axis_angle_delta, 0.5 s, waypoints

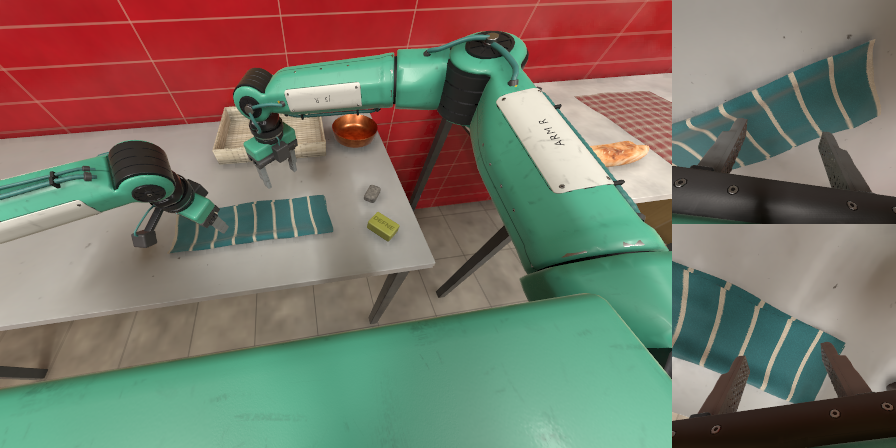R 605 67 124, 5 -1 -100, 60 -80 4, 74. L 493 243 105, 27 1 -96, 51 85 15, 74. Base. Head -9 54. Camera 127 -9 550, 57 -9 -82, -15 -99 0

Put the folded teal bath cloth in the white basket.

right position: -0.1 8.7 -5.1; rotation: -0.06 0.37 -0.93 34.4
left position: 0.9 -6.8 -3.4; rotation: -0.26 0.07 0.96 29.7
base: 0.0 0.0 0.0
head: 0.1 0.0
